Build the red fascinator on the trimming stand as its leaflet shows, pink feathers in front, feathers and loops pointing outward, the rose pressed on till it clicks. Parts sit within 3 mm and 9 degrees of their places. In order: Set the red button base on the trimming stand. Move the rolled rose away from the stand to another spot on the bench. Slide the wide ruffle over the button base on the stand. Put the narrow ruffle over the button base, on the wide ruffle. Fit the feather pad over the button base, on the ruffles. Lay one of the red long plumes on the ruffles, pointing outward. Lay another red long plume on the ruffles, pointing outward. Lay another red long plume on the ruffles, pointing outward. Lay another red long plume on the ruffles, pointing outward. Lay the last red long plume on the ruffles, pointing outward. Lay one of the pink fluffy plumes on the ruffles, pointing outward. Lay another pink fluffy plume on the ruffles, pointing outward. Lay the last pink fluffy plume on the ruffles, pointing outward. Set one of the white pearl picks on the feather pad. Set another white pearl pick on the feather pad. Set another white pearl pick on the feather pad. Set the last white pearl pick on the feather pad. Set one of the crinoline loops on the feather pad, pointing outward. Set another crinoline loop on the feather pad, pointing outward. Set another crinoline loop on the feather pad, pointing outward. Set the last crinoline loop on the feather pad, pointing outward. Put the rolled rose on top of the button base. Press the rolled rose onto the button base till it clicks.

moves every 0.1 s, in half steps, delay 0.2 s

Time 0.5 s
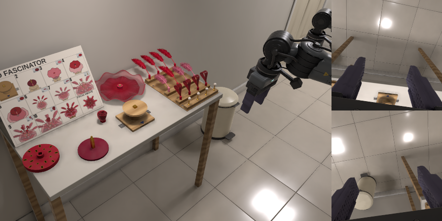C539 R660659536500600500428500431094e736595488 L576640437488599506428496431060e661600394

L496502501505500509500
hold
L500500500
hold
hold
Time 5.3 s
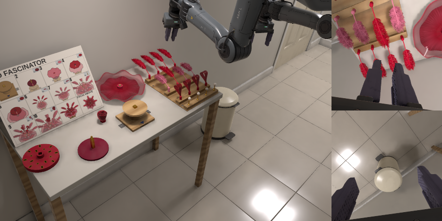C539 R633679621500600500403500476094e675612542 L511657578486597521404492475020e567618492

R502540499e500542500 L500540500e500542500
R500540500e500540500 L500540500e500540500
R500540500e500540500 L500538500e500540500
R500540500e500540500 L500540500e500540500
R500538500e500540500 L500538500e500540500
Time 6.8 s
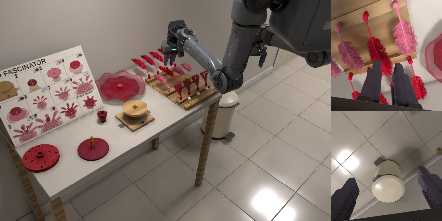C539 R633713621500600500403500476094e675646542 L511690578486597521404492475020e567652492

R500530500e502540499 L500530500e499540503
R500520500e502532499 L500522500e499532503
R500510500e500516500 L500512500e498516501
R500504500
hold
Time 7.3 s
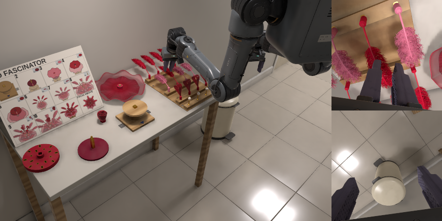C539 R633721621500600500403500476094e676657542 L511698578486597521404492475020e567662492

hold
hold
hold
L491492486499498498500
L479484469499496498500
L462484443499492496500
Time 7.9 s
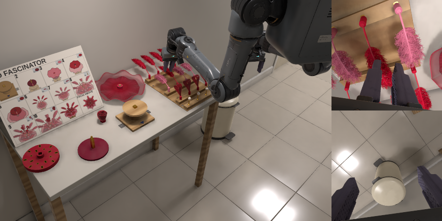C539 R633721621500600500403500476094e675657542 L510698578486597521404492475020e566663492

L449488418496488495500
L441490404496488495500
L434492398496486495500
L432496398496486495500
L432498396494486496500
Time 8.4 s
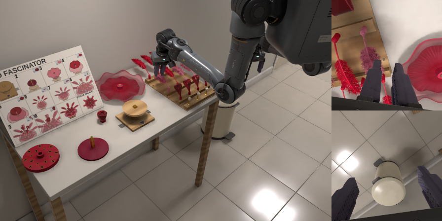C539 R633721621500600500403500476094e675657542 L498694558489598518406495466020e571663492

L431498394494484494500
L431498394494484494500
L432498396494486496500
L432498396494486496500
L434498396494486496500
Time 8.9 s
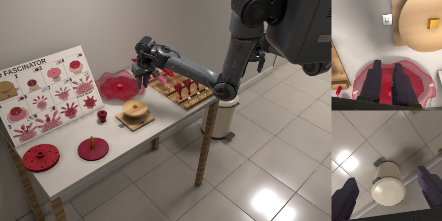C539 R633721621500600500403500476094e675657542 L479693529492599513412499453020e568662495

L432496396494484496500
L434496396494484496500
L434498396494486496500
L433498394495486497500
L431498394495486497500
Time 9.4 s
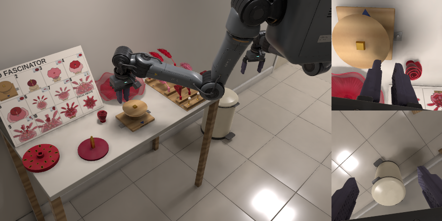C539 R633721621500600500403500476094e675657542 L461693499496600508419501441020e553661493

L434500396492486496500
L434502396492484496500
L437506401495486497500
L443510411495488497500
L460516437496490499500
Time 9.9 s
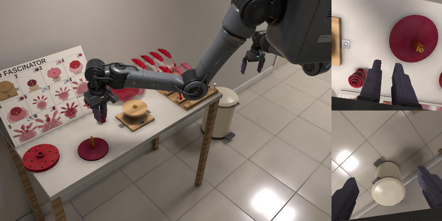C539 R633721621500600500403500476094e675657542 L443693470499600502428501431020e534654483

L477520463
L491518486498498501500
hold
hold
hold
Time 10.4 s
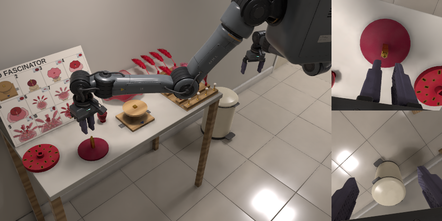C539 R633721621500600500403500476094e675657542 L435697458500600500432500426020e524648476

L510510499
L516522499
L514536497
L506540498
L500542500
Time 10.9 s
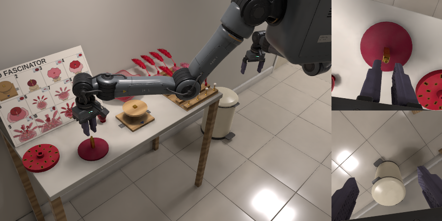C539 R633721621500600500403500476094e675657542 L437700458500600500432500426020e526649476

L500542500
L501538502
L500532500
L500518500
hold
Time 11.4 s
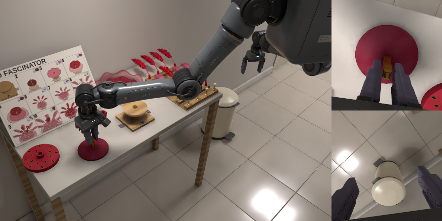C539 R633721621500600500403500476094e675657542 L438711458500600500432500426020e526650476

hold
L500500500500500500497
L500500500500500500496
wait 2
L500500500500500500497
hold
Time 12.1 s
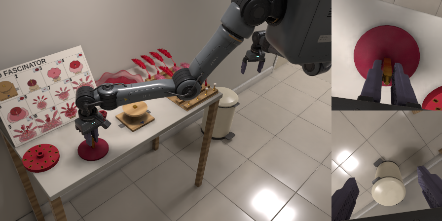C539 R633721621500600500403500476094e675657542 L438713458500600500432500426016e526650476

L500500500500500500497
hold
hold
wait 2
L500500500500500500496
L500500500500500500509
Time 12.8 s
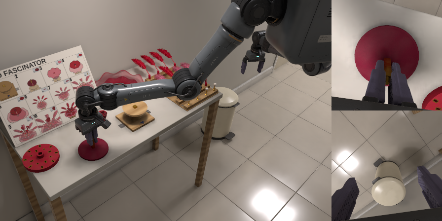C539 R633721621500600500403500476094e675657542 L438713458500600500432500426011e526650476

hold
L500500500500500500497
L500494500
L500480500
L499470504500504500509
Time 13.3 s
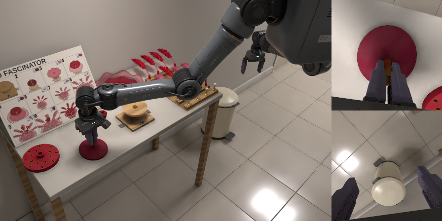C539 R633721621500600500403500476094e675657542 L438713458500600500432500426010e526650476

L501470510500510500509
L504472526500524500500
L507470546499544498497
L507464565500562500509
L509460577500576500509
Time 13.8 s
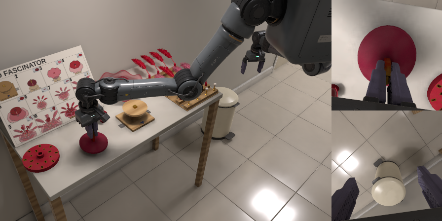C539 R633721621500600500403500476094e675657542 L438705462500600500423500437010e527651477

L512460587502584499500
L511458589502586499500
L511460589500586500497
L511464589500586500500
L509470585500582500500
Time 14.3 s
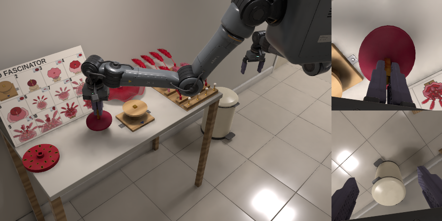C539 R633721621500600500403500476094e675657542 L441694485499600500400499508010e530652486

L508478575500572500509
L507490559501556497500
L506504536501536497497
L502510518500518500500
hold
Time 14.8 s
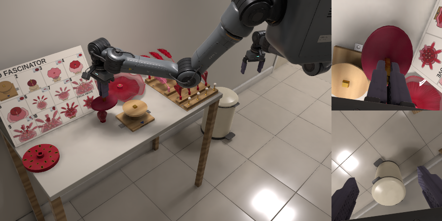C539 R633721622500600500403500476094e675657542 L443688504500600500426500568008e529651498

L501502502500500500509
hold
L500500500500500500497
hold
hold
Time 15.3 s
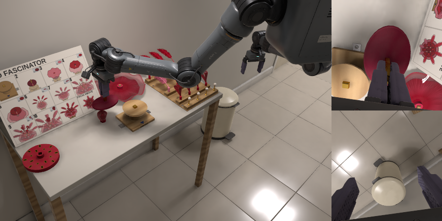C539 R633721621500600500403500476094e675657542 L443689506500600500430500571007e529651498

L500498500500500500509
hold
L500500500
hold
L500500500500500500497
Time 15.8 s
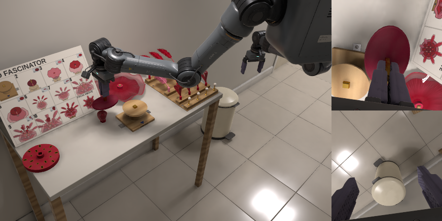C539 R633721621500600500403500476094e675657542 L443689506500600500430500571007e529651498

hold
L500500500500500500497
L513494500500500500509
L532488502
L565494506
L593502507500502500497
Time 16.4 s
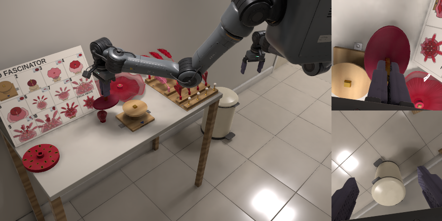C539 R633721621500600500403500476094e675657542 L445688506500600500430500571007e530651499

L608510506
L606512507
L582510504498500501509
L554506503
L526504502499500498497
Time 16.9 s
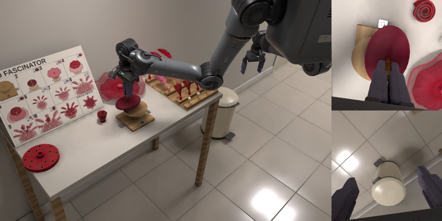C539 R633721621500600500403500476094e675657542 L471689508499600500430499572007e552658506

hold
hold
L500500500500500500509
hold
L500500500500500500497
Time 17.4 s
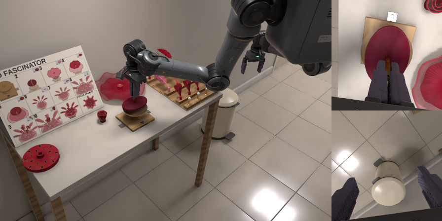C539 R633721621500600500403500476094e675657542 L475690508499600499430500572007e560659506

hold
hold
L500510500502500499509
L500520500503500497509
L500516500
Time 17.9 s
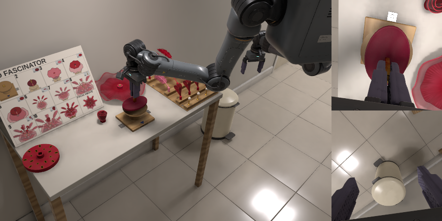C539 R633721621500600500403500476094e675657542 L475690508499600500430500572007e560659506

L498504501502500499497
L500502500
hold
hold
hold
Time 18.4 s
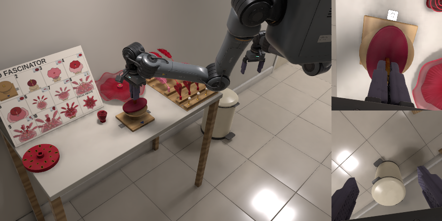C539 R633721621500600500403500476094e675657542 L475693508501600501430500572007e559659507

hold
L500502500500500500509
hold
hold
L500502500500500500507
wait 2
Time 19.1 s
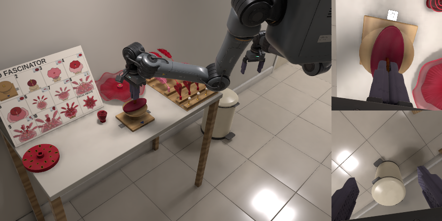C539 R633721621500600500403500476094e675657542 L476693508501600501430500572005e560659506

hold
hold
hold
hold
hold
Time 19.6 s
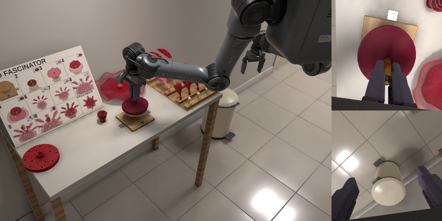C539 R633721621500600500403500476094e675657542 L476693508501600501430500572012e560659506

L500502500
L500504500
L500508500
L500510500
L500508500
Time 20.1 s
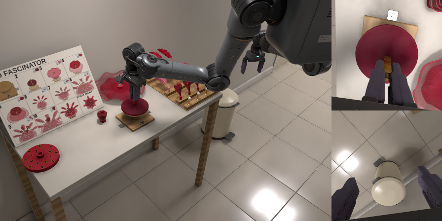C539 R633721621500600500403500476094e675657542 L475694508501600501430500572012e560659506

hold
hold
L500500500500500500512
hold
hold
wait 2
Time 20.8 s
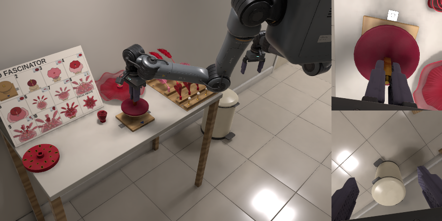C539 R633721621500600500403500476094e675657542 L475695508501600501430500572016e560660505

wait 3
L500482500
L500466500
L498456501501500502500e498504488
L496454499499500504500e503514440
L486468496501500510500e501514432
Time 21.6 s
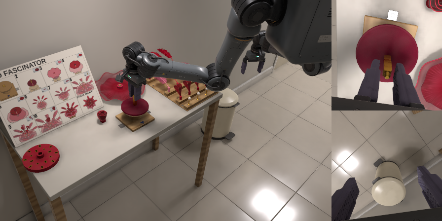C539 R633721621500600500403500476094e675657542 L476691508501600501430500572024e559659507

L467486496503500516530e494506462
L439504495504500518500e477500482
L411520492502500518500
L394534487501500515500
L391544483499500511500
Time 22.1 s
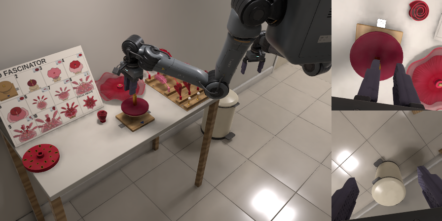C539 R633721621500600500403500476094e675657542 L468685508490599503431491572029e557661496

L403552486498500501500
L425562489497500486500
L453556492497500478500
L482542496497500478500
L497526499497500484500
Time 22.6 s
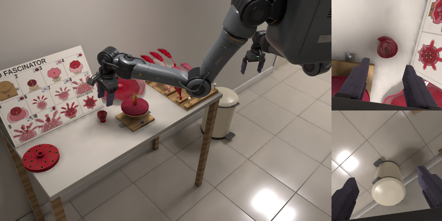C539 R633721621500600500403500476094e675657542 L442698504488599502431490572054e537656491

hold
hold
hold
L500502500
L499512498
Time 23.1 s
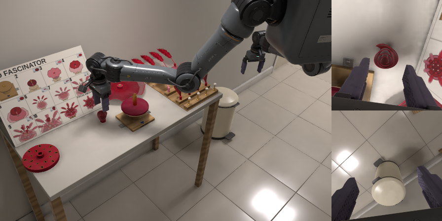C539 R633721621500600500403500476094e675657542 L439704503500600500431500572054e529652491

L501524496
L501534496
L499538498
L500534500
L500528500
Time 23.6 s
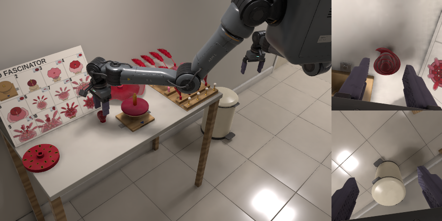C539 R633721621500600500403500476094e675657542 L439710502500600500431500572054e529652490

L500516500
hold
hold
L500500500502500499484
hold
L500500500500500500500
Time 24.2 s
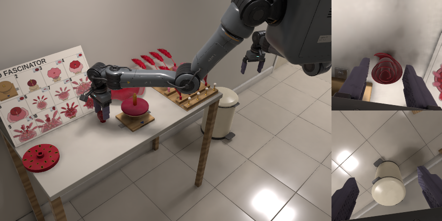C539 R633721621500600500403500476094e675657542 L439715502500600500431500572054e528652489

hold
hold
hold
L500500500500500500493
hold
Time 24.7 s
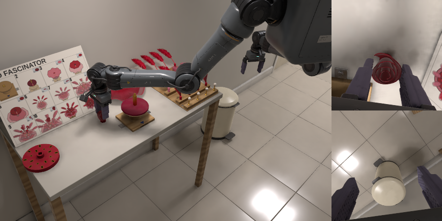C539 R633721621500600500403500476094e675657542 L439715502500600500431500572042e528651489

hold
hold
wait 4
L502500499
hold
hold
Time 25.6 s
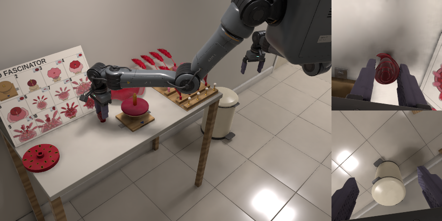C539 R633721621500600500403500476094e675657542 L439715502500600500431500572036e528652489

hold
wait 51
L500484500
L499472498
L503472489
L508480472
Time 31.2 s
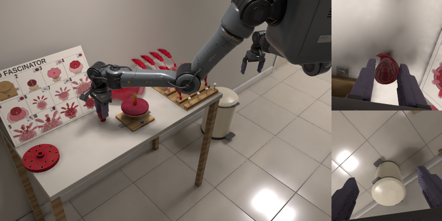C539 R633721621500600500403500476094e675657542 L440712502500600500431500572036e529652489

L515486442
L518488416
L523492398
L525496391
L525498386
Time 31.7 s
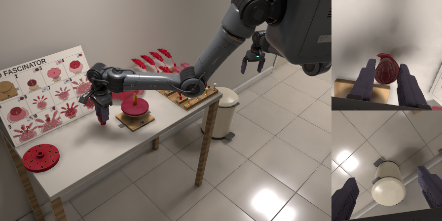C539 R633721621500600500403500476094e675657542 L443707488500600500431500572036e532654487

L524500389
L522502400
L517506418
L512514448
L506522473
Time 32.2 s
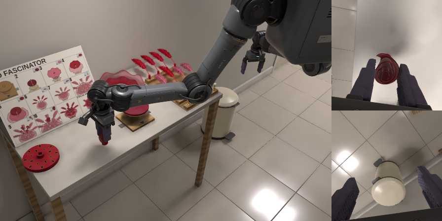C539 R633721621500600500403500476094e675657542 L450708458500600500431499572036e537656479

L503530491
L499530498
L500520500
hold
hold
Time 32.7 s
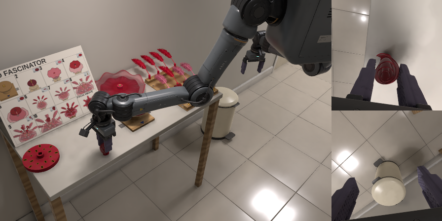C539 R633721621500600500403500476094e675657542 L451714453500600500431500572036e537656475

hold
L501500502500500500516
hold
L500500500
hold
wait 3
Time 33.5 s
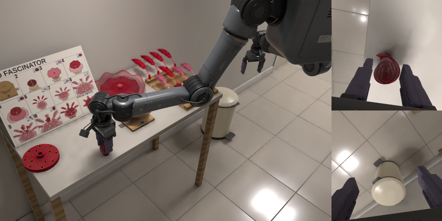C539 R633721621500600500403500476094e675657542 L451715453500600500431500572051e537656475

hold
L500484500
L500466500
L497456505499496504500
L496454514497490511500
L497462537498472513500
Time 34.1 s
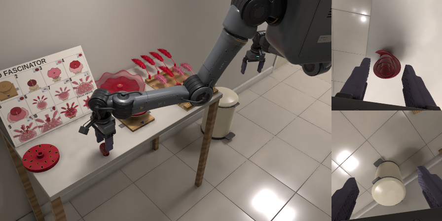C539 R633721621500600500403500476094e675657542 L451710453499600500430499572052e537656476

L499472561501450510486
L499480585505432509500
L499484597507420508500
L501490605509416508500
L501496605510414505500
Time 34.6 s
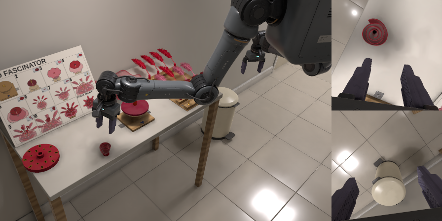C539 R633721621500600500403500476094e675657542 L450701469489599498407491535040e544659482

L501496605510414505500
L499496606512414504500
L501496605513414506500
L501496605513414506500
L501496605514414504500
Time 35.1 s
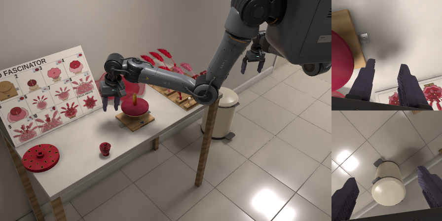C539 R633721621500600500403500476094e675657542 L450699498486599497412486455038e546659483

L500496608516414505500
L500496608515416506500
L501496605514416504500e456478544
L501496605516414505500e458476558
L499496606516414505500
